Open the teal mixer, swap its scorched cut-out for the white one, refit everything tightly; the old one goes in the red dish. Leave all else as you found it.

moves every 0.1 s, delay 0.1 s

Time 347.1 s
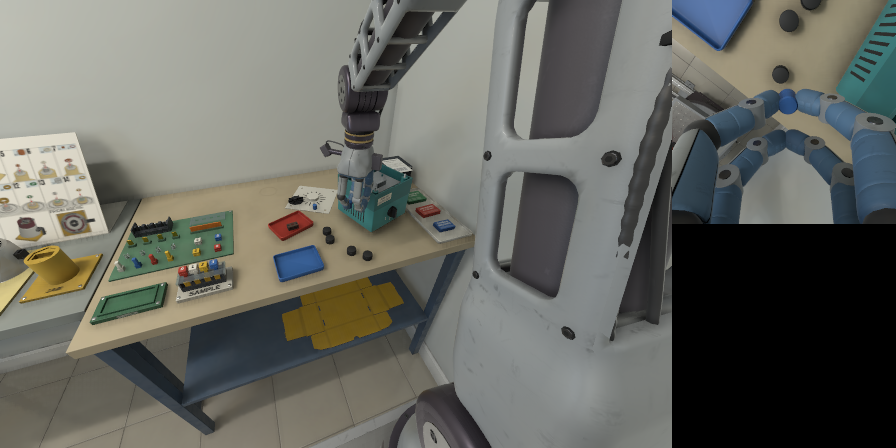C540 R513585377500600500538500593009t518491646i518516646m482506646r482496646e532477293 E481539

R513490557500454500500
R512497557500454500500
R511501555501455500500
R511501550501459500500
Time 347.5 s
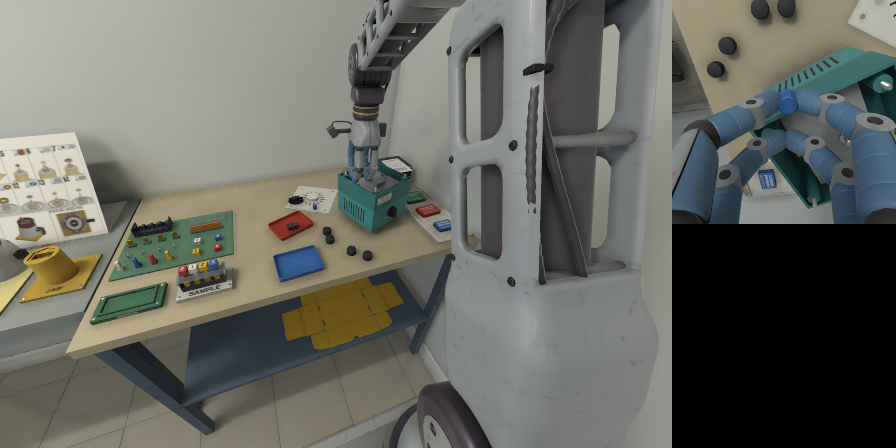C540 R519581401500600499471501596009t518491646i518516646m482506646r482496646e532485310 E481539

R508501536501471500500
R505501523501483500500
R502500510501492500500
R501501503
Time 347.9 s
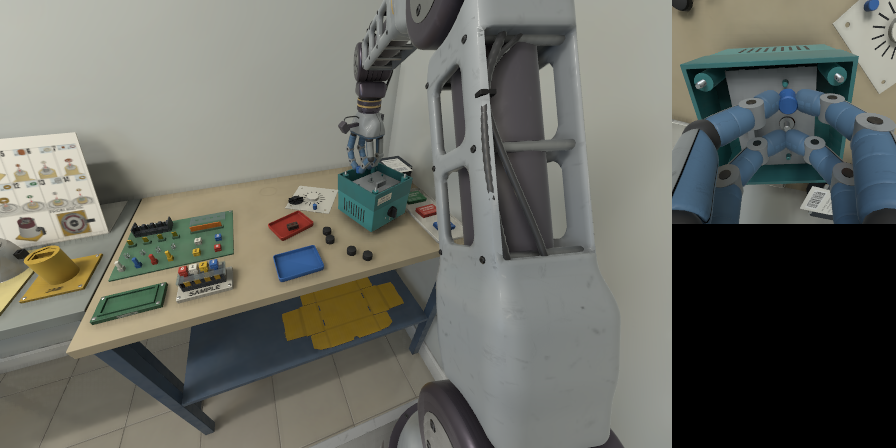C540 R522581415500600500438500578009t518491646i518516646m482506646r482496646e532493323 E481539

hold
R500500500
R500502500
R500509499
R501516497
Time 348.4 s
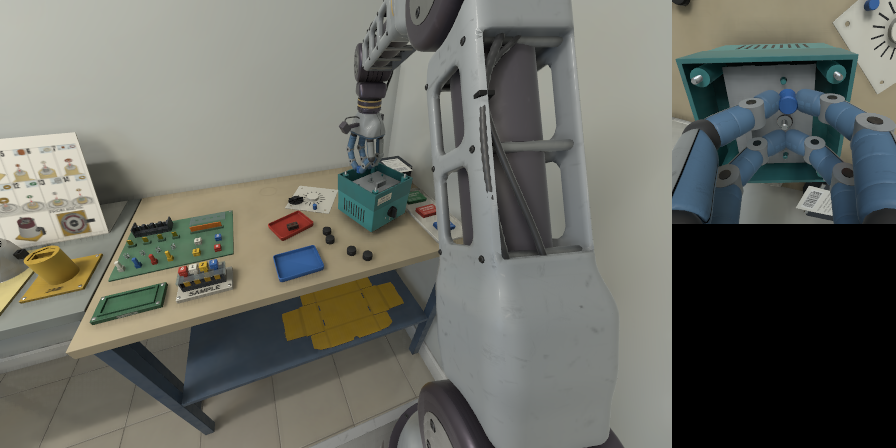C540 R522581415500600500437500578009t518491646i518516646m482506646r482496646e532494323 E481539

R501518497
R501516499
R500512500
R500509500
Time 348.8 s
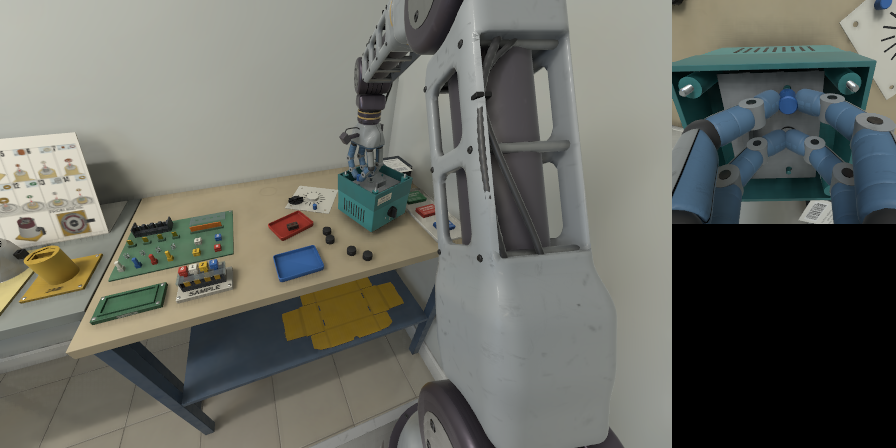C540 R522588414500600500437500578009t518491646i518516646m482506646r482496646e532494324 E481539

R500507500
R500505500
R500503500
R500503500
